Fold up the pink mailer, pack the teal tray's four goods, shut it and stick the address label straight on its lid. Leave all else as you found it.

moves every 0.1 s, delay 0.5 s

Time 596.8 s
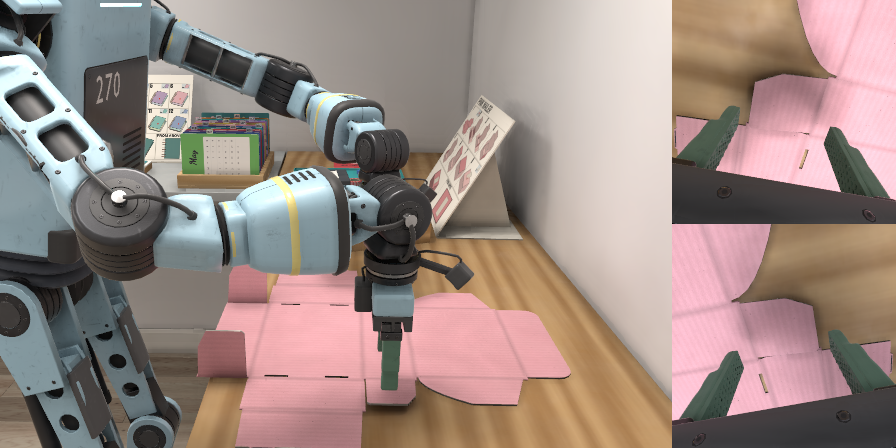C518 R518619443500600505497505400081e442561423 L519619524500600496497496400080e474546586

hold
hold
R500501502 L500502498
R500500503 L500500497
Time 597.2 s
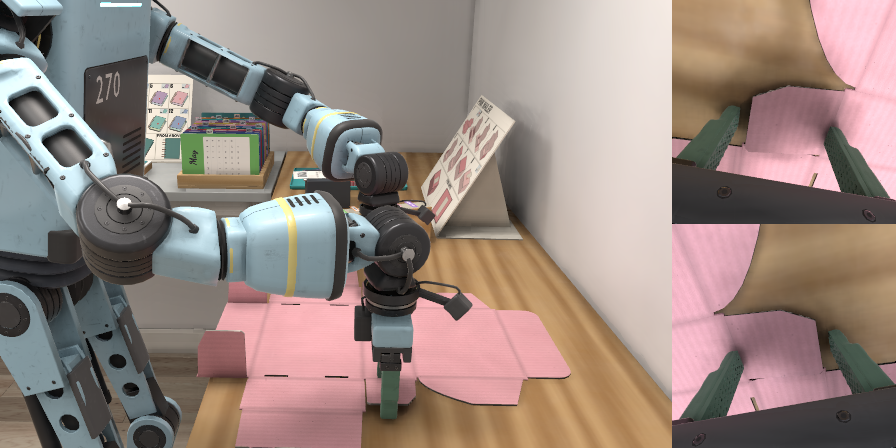C518 R517626443500600505497505400081e442563425 L519626524500600496497496400080e473548583

R500500505 L500500494
R500500507 L500500493
R500500508 L500500492
R500499507 L500500493
R500495505 L499496495
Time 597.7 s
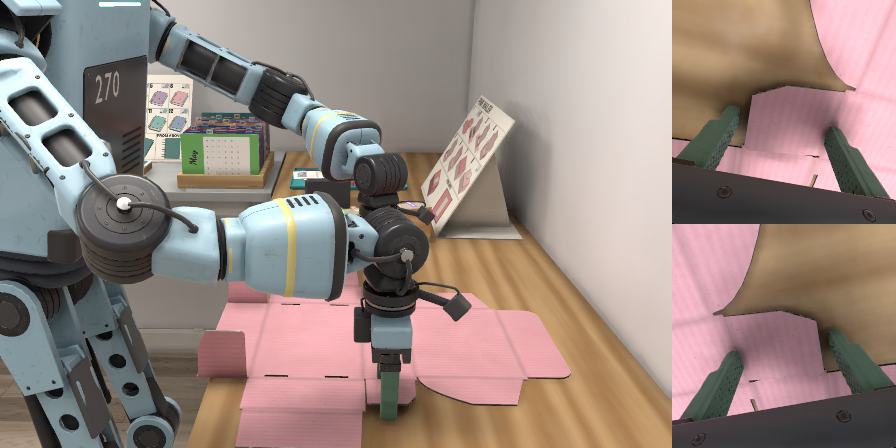C518 R517626444501600504497504400081e442563425 L519626524500600496497496400080e473548583

R500491505 L499491495
R500486506 L500485493
R500484508 L500483492
R501482510 L499482490
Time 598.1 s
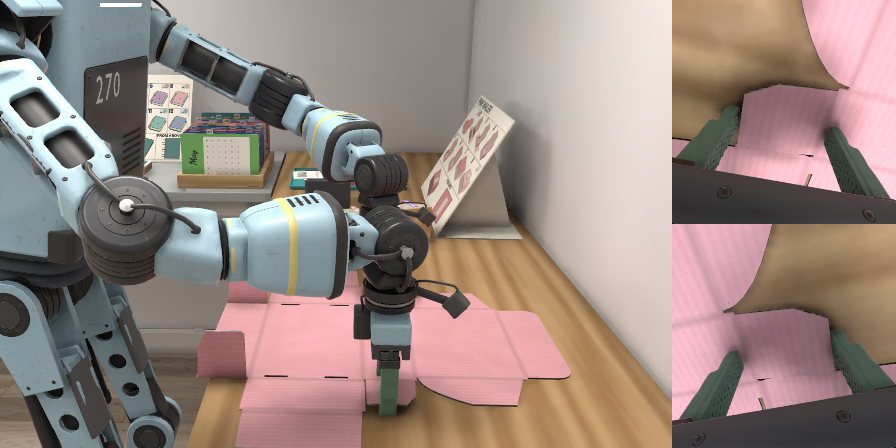C518 R517626446500600504497504400082e443563426 L519626521500600496497496400081e473548581

R501485509e504494498 L499484491
R500496500 L499496500
R500511488 L500510510
R500520487 L500520513
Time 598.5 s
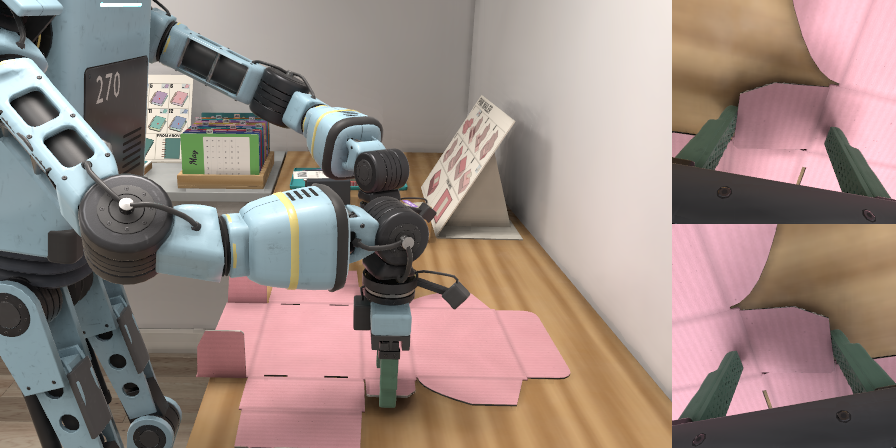C518 R517622447500600504497504400082e443562425 L519622520500600497497497400081e474546581

R500521493 L501521507e497506500
R499514502 L500515499
R500504506 L500504494
R501494506 L500494493
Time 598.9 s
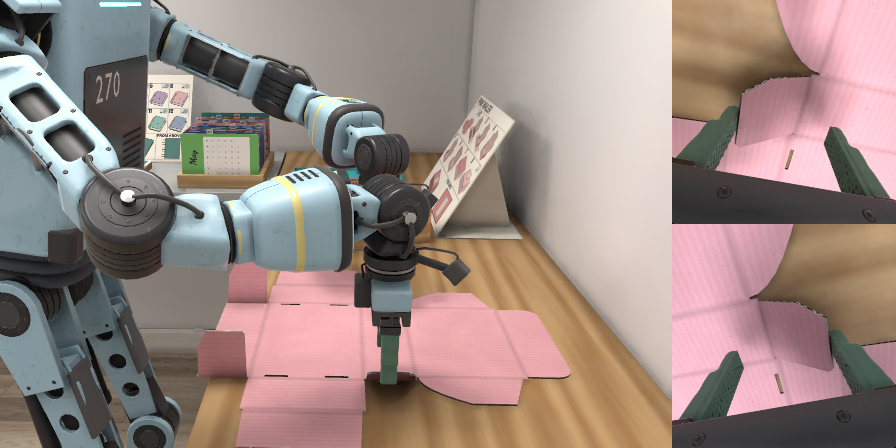C518 R517618448500600504497504400081e443561424 L519619519500600496497496400080e474546582

R500488507 L500488493
R500483510 L499483489
R501482514 L499481486
R501482517 L499481482
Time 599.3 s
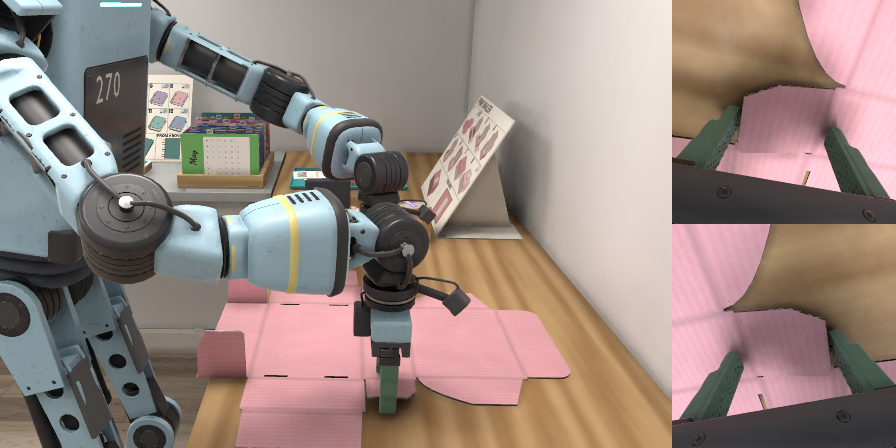C518 R517625446500600505497505400081e443563425 L519626521500600496497496400080e473548581

R500484520 L499484480
R500487522 L499487478
R501490521 L499489478
R501494513 L500493486
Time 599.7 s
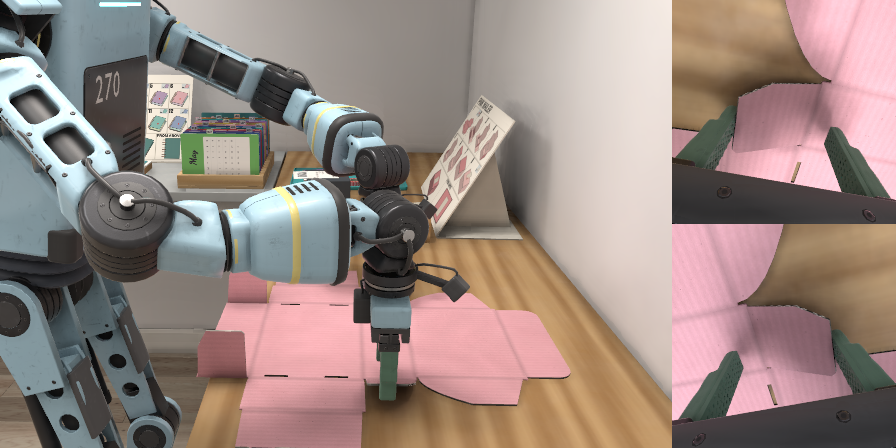C518 R517619449500600504497504400081e444561425 L519620519500600496497496400081e474545580

hold
hold
hold
R500499499502500500460 L500500501498500500460
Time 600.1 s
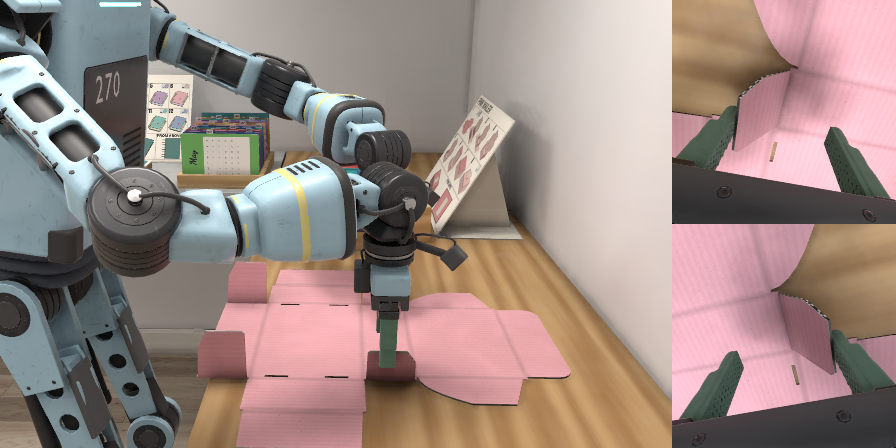C518 R518613457500600504497504400081e446561428 L519613510500600496497496400080e474542573

R500499498505500500460 L500499502496500500460
R500499498506500500460 L500499503494500500460
R499500499506500500460 L500500501493500500460
R500501502508500500466 L500501497491500500469
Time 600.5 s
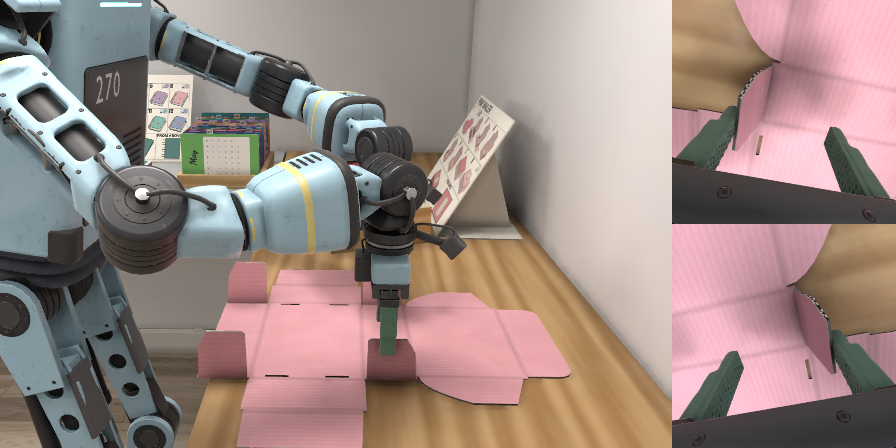C518 R518612459500600505497505400081e446561428 L519612508500600496497496400080e474542572

R500502507512500500500 L499502492488500500500
R500504512515501500500 L499504488486501500500
R500506515516500500500 L500507486485500500500e496511509
R500510516514500500500 L500510484485500501500
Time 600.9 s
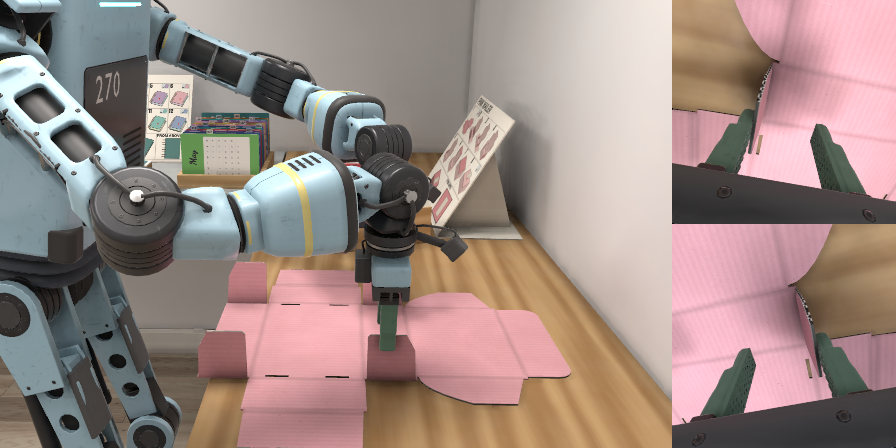C518 R518612458501599511497511401042e445561426 L519612509500599489497489401038e475543578

R500514516511500500500 L500514485489500500500
R500518514506500500500 L499519486494500500500
R500521511502500500500 L499522489
R500520507 L500521494
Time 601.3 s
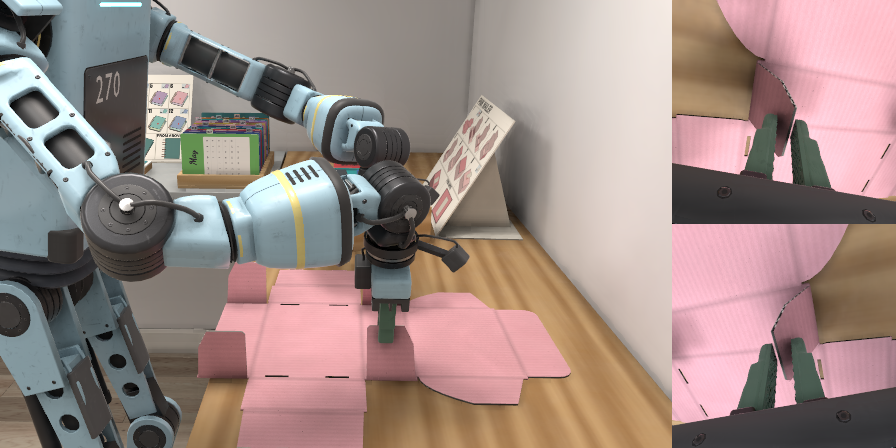C518 R518613462501596530496530405016e443564427 L519613505499596471497471404015e473547583

R500514504 L500515497500500500500
R500498501 L500498499
R500486499 L500486501
R501474496497500500500 L501474503503500500500
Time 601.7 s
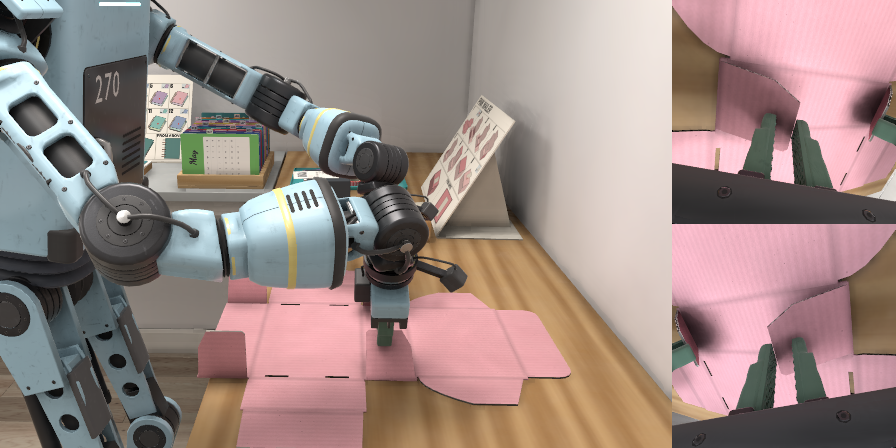C518 R518618469501591542497542409016e442567431 L518618498499591458497458409016e470552579

R501466493493500500500 L500467506507500500500
R500462487488500500500 L500462513512500500500e513472505
R500462482486500500500 L500462519515500500500
R500475487490500500500 L500474513510500500500
